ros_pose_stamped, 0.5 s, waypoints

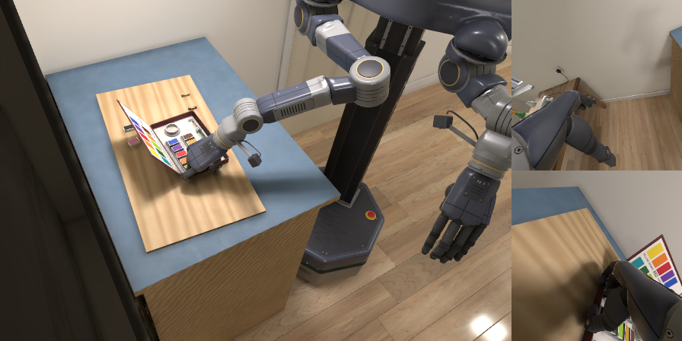R 535 -286 15, -12 -23 -97, 89 -46 0, 28, tips 16 17 107, 16 77 108, 6 43 74, -10 40 66, -21 39 59. L 538 282 246, 0 0 -100, -100 0 0, 96, tips 15 12 123, 21 -106 124, 4 -106 125, -13 -107 122, -28 -104 102. Base. Camera 1093 145 877, -58 -28 -76, -51 86 8
right_pose: {position: {x: 0.5350, y: -0.2856, z: 0.0151}, orientation: {x: 0.848, y: 0.513, z: -0.112, w: 0.067}}
right_gripper: {position: 0.0279}
right_thumb: {thumb_x: 0.0160, thumb_y: 0.0173, thumb_z: 0.1067}
right_index: {index_x: 0.0159, index_y: 0.0772, index_z: 0.1080}
right_middle: {middle_x: 0.0064, middle_y: 0.0432, middle_z: 0.0738}
right_ring: {ring_x: -0.0099, ring_y: 0.0400, ring_z: 0.0657}
right_little: {little_x: -0.0211, little_y: 0.0394, little_z: 0.0593}
left_pose: {position: {x: 0.5376, y: 0.2820, z: 0.2465}, orientation: {x: 0.707, y: -0.707, z: 0.000, w: 0.002}}
left_gripper: {position: 0.0960}
left_thumb: {thumb_x: 0.0151, thumb_y: 0.0120, thumb_z: 0.1231}
left_index: {index_x: 0.0211, index_y: -0.1057, index_z: 0.1242}
left_middle: {middle_x: 0.0040, middle_y: -0.1062, middle_z: 0.1253}
left_ring: {ring_x: -0.0125, ring_y: -0.1069, ring_z: 0.1215}
left_little: {little_x: -0.0281, little_y: -0.1044, little_z: 0.1022}
base: {forward: 0.0000, left: 0.0000, turn_left: 0.000}

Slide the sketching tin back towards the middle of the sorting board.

right_pose: {position: {x: 0.5321, y: -0.2909, z: 0.0154}, orientation: {x: 0.849, y: 0.513, z: -0.112, w: 0.067}}
right_gripper: {position: 0.0336}
right_thumb: {thumb_x: 0.0149, thumb_y: 0.0101, thumb_z: 0.1127}
right_index: {index_x: 0.0147, index_y: 0.0817, index_z: 0.1138}
right_middle: {middle_x: 0.0064, middle_y: 0.0435, middle_z: 0.0731}
right_ring: {ring_x: -0.0099, ring_y: 0.0399, ring_z: 0.0657}
right_little: {little_x: -0.0208, little_y: 0.0394, little_z: 0.0594}
left_pose: {position: {x: 0.5375, y: 0.2817, z: 0.2465}, orientation: {x: 0.707, y: -0.707, z: 0.000, w: 0.002}}
